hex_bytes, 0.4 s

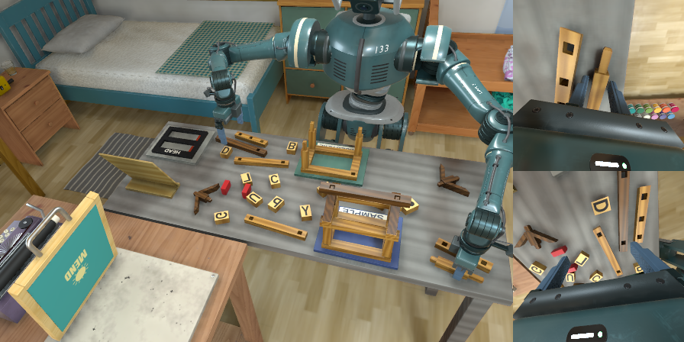R -188 839 1053, 0 100 0, 45 0 89, 110. L 445 982 535, 0 100 1, -57 0 -82, 36. Base. Camera 1001, -8 70 70, 99 12 0

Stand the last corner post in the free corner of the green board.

80080080080080080000080080383A800800800ABD800800800
